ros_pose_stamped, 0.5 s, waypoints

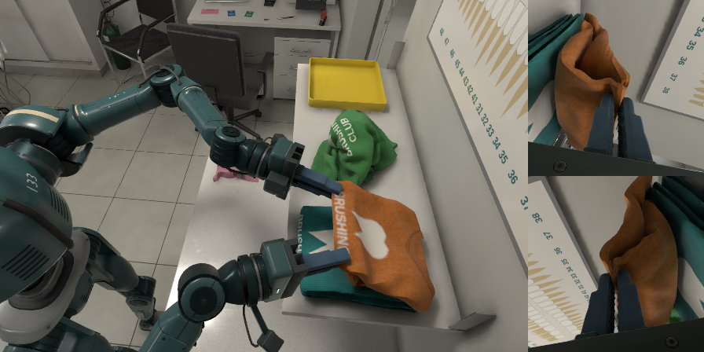R 690 -72 1357, 94 33 -12, -13 0 -99, 5. L 690 56 1357, 93 -34 -12, 12 -2 99, 7. Base. Camera 588 -279 1813, -4 62 -78, 100 6 0
right_pose: {position: {x: 0.6897, y: -0.0718, z: 1.3572}, orientation: {x: -0.600, y: 0.446, z: -0.371, w: 0.551}}
right_gripper: {position: 0.0054}
left_pose: {position: {x: 0.6902, y: 0.0560, z: 1.3569}, orientation: {x: 0.607, y: 0.438, z: 0.374, w: 0.548}}
left_gripper: {position: 0.0066}
base: {forward: 0.0000, left: 0.0000, turn_left: 0.000}

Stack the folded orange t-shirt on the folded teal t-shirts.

right_pose: {position: {x: 0.6531, y: -0.0708, z: 1.3239}, orientation: {x: -0.604, y: 0.451, z: -0.366, w: 0.546}}
right_gripper: {position: 0.0042}
left_pose: {position: {x: 0.6537, y: 0.0568, z: 1.3240}, orientation: {x: 0.610, y: 0.443, z: 0.368, w: 0.544}}
left_gripper: {position: 0.0077}
